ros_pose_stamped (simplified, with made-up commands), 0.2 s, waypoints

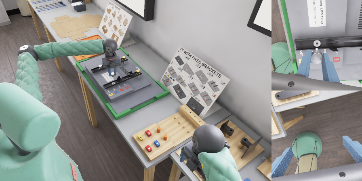R 519 -293 290, 0 0 -100, 0 -100 0, 110. L 604 507 154, -1 0 -100, 96 -29 0, 23. Camera 161 -462 1019, 39 61 -69, 84 -54 0
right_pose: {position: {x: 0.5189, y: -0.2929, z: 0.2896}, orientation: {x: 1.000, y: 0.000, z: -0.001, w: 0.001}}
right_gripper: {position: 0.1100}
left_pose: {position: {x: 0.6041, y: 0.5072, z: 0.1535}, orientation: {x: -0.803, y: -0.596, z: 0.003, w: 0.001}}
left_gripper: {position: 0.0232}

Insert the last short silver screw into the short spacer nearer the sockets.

right_pose: {position: {x: 0.5190, y: -0.2931, z: 0.2895}, orientation: {x: 1.000, y: 0.000, z: -0.001, w: 0.001}}
left_pose: {position: {x: 0.6036, y: 0.5077, z: 0.1399}, orientation: {x: -0.803, y: -0.597, z: -0.002, w: -0.001}}
left_gripper: {position: 0.0142}
